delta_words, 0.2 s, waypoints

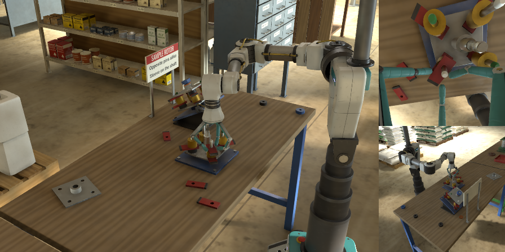R 91 915 1462, 5 100 -7, 96 -3 26, 38, tips 0 -32 174, 19 14 166, -18 11 166. Base. Camera 988, -1 48 88, 100 1 0

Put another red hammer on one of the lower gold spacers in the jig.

R left 3 up 61 away 6 tipaway 0 open 12t500498506i508503505m491504505 B500500500
